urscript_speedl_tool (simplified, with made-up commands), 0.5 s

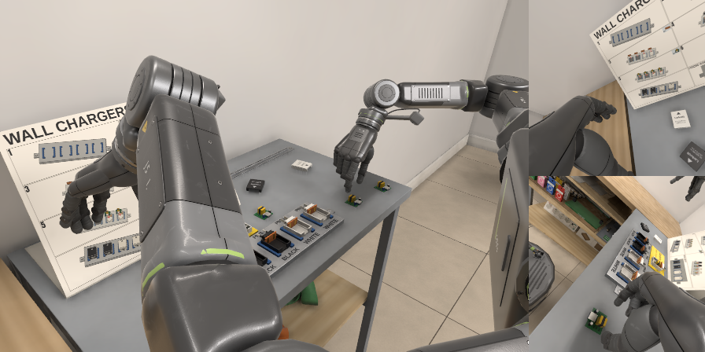R 235 472 840, 0 100 0, -65 0 -76, 26, tips 15 19 125, 15 75 126, 6 44 74, -10 40 66, -21 39 59. L -174 316 425, 0 100 0, 91 0 -42, 96, tips 15 12 123, 21 -106 124, 4 -106 125, -13 -107 122, -28 -104 102. Base. Camera 525, 1 48 88, 100 -3 0

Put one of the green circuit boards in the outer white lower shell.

right: speedl(in_tool([0.002, 0.000, 0.067, 0.00, 0.00, 0.00]), a=5)
right: rq_move(227)
right: set_thumb([0.000, 0.021, 0.000])
right: set_index([0.000, -0.021, 0.000])
right: set_middle([0.000, 0.000, 0.000])
right: set_ring([0.000, 0.000, 0.000])
right: set_little([0.000, 0.000, 0.000])
left: speedl(in_tool([0.000, 0.000, 0.000, 0.00, 0.00, 0.00]), a=5)
left: rq_move(0)
left: set_thumb([0.000, 0.000, 0.000])
left: set_index([0.000, 0.000, 0.000])
left: set_middle([0.000, 0.000, 0.000])
left: set_ring([0.000, 0.000, 0.000])
left: set_little([0.000, 0.000, 0.000])
set_base([0.000, 0.000, 0.000])
